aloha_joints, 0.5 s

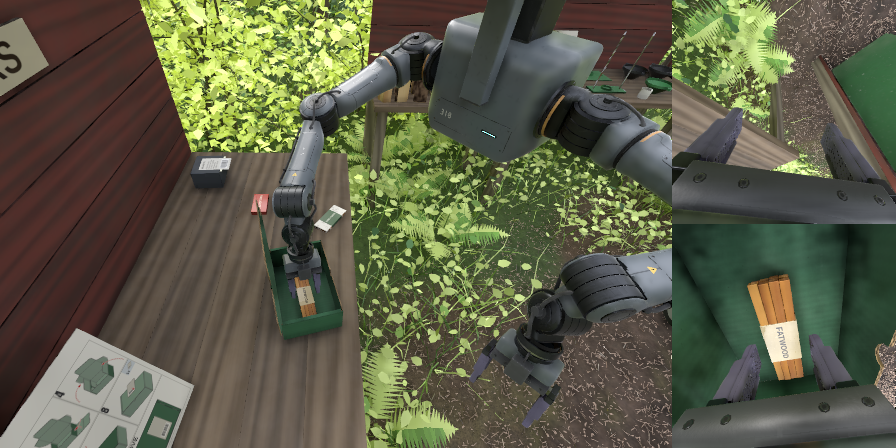R joints 73 12 -94 56 -63 -4 65, 595 -57 48, 9 19 -98, -91 40 0, 59. L joints 82 75 -89 109 -71 -21 122, 488 442 192, 34 12 -93, -3 99 12, 94. Torso joints 447. Base. Camera 869 396 855, -45 -53 -72, -78 63 2
[1.425, 1.310, -1.552, 1.910, -1.234, -0.368, 2.122, 1.00, 1.276, 0.217, -1.646, 0.978, -1.095, -0.079, 1.142, 0.62, 0.447, 0.000, 0.000, 0.000]

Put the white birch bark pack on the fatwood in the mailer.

[1.425, 1.310, -1.552, 1.911, -1.234, -0.368, 2.123, 1.00, 1.344, 0.403, -1.537, 1.331, -1.282, -0.155, 1.418, 0.70, 0.447, 0.000, 0.000, 0.000]
